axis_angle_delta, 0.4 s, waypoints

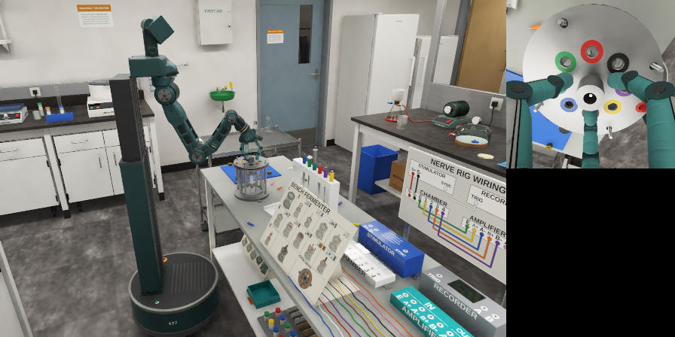R 477 -49 209, 10 -5 -99, -99 -14 -9, 47, tips 0 -33 152, 27 16 152, -27 16 152. Base. Camera 252 -1790 875, 12 92 -38, 99 -14 -2

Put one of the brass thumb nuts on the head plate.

position: 0.0 0.0 1.0; rotation: 0.34 -0.93 -0.10 0.5; gripper: 4.9; thumb: 0.0 0.0 0.1; index: 0.1 0.0 0.0; middle: -0.1 0.1 0.0
base: 0.1 0.0 0.0
